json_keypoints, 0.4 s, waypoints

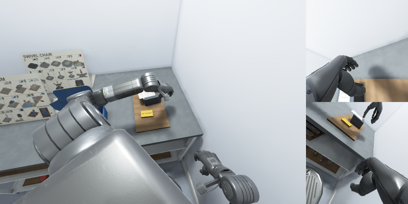R 292 -13 811, 0 0 -100, 59 81 0, 36, tips 15 21 124, 21 73 125, 4 73 126, -12 73 122, -27 75 109. L 436 347 904, 8 9 -99, -99 12 -7, 66, tips 15 -6 124, 21 -87 125, 4 -88 125, -13 -88 122, -27 -88 110. Base. Head 45 50. Camera 49 57 1435, 45 46 -77, 71 -70 -1
{"right": {"points": [291.9, -12.5, 931.5, 275.5, -35.4, 811.5, 308.6, 10.3, 811.5], "thumb": [14.8, 21.4, 124.5], "index": [20.8, 73.0, 125.0], "middle": [3.9, 72.5, 125.6], "ring": [-12.3, 73.1, 121.6], "little": [-27.0, 74.6, 109.3]}, "left": {"points": [426.0, 336.4, 1023.4, 393.0, 351.7, 901.2, 478.6, 341.7, 907.3], "thumb": [14.6, -6.0, 124.3], "index": [21.0, -87.1, 125.4], "middle": [3.6, -87.7, 125.4], "ring": [-13.1, -87.6, 121.7], "little": [-26.7, -87.7, 109.6]}, "base": [0.0, 0.0, 0.000], "head": [0.793, 0.867]}

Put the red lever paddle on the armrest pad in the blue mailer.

{"right": {"points": [291.5, -12.2, 931.6, 275.2, -35.1, 811.6, 308.4, 10.6, 811.6], "thumb": [14.9, 21.4, 124.5], "ring": [-12.3, 73.4, 121.5], "little": [-27.0, 74.8, 109.3]}, "left": {"points": [432.7, 342.7, 1028.5, 391.5, 362.4, 908.0, 484.1, 348.6, 910.5], "thumb": [14.6, -0.5, 124.3], "index": [21.1, -93.1, 125.4], "middle": [3.6, -93.2, 125.4], "ring": [-12.1, -93.6, 121.7], "little": [-27.7, -94.7, 107.6]}, "head": [0.791, 0.867]}
